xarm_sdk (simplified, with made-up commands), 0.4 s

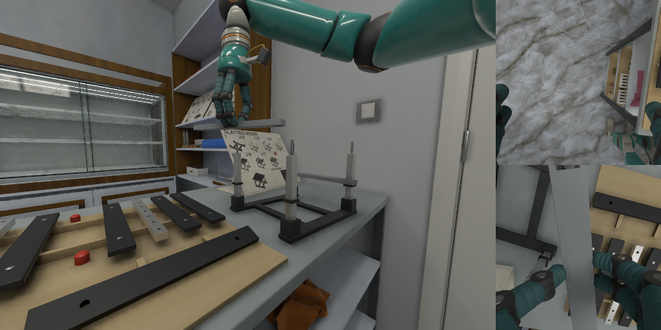R 463 -332 245, 1 0 -100, -20 98 -1, 23, tips 0 -20 145, 12 20 146, -12 21 147. L 510 464 354, 26 0 -97, -1 -100 0, 126, tips 0 75 145, 12 -74 147, -12 -74 147. Base. Head -46 6. Camera 169 -66 185, 69 -71 -10, -72 -70 0
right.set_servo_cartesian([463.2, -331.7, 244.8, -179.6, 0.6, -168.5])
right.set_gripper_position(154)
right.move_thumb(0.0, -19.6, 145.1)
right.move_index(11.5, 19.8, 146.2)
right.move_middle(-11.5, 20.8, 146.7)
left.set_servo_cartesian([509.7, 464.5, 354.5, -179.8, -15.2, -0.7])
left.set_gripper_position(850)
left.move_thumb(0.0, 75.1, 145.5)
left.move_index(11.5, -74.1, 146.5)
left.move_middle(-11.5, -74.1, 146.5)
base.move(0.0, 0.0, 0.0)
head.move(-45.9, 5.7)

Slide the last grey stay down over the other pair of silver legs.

right.set_servo_cartesian([441.6, -370.2, 242.8, -179.7, 0.7, -184.5])
right.set_gripper_position(53)
right.move_thumb(0.0, -5.8, 139.8)
right.move_index(11.5, 8.0, 142.4)
right.move_middle(-11.5, 8.2, 142.9)
left.set_servo_cartesian([509.7, 464.4, 354.5, -179.8, -15.2, -0.7])
base.move(0.0, 0.2, 0.0)
head.move(-45.9, 5.9)
